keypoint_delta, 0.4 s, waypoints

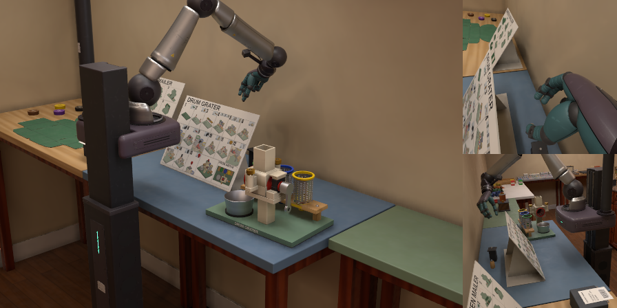R 47 581 2392, -44 90 2, -10 -7 99, 44, tips 15 17 125, 24 76 126, 6 76 125, -10 40 66, -22 39 60. Base. Camera 1759, 0 32 95, 100 0 0

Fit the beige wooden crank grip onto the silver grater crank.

R473667566552510473519517475t500500500i500500501m500500500l500500500 B500500500
